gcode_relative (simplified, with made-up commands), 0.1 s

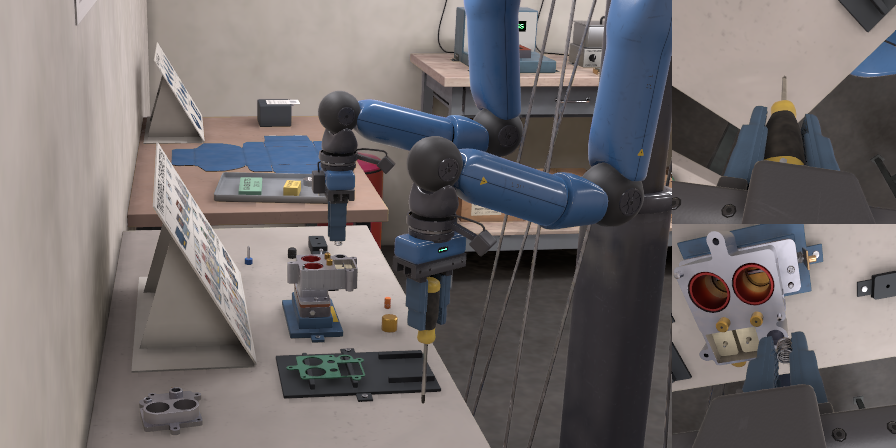R 337 -245 157, 0 -1 -100, -31 -95 1, 14. L 420 216 177, 0 0 -100, -98 -20 0, 29. Base. Camera 1160 1408 746, -42 -86 -30, -90 44 2

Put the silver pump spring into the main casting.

T1 G91 G1 X0.3 Y2.1 Z-1.6 A0.0 B0.0 C0.0 S11.4
T2 G91 G1 X0.0 Y0.0 Z0.0 A0.0 B0.0 C0.0 S0.0
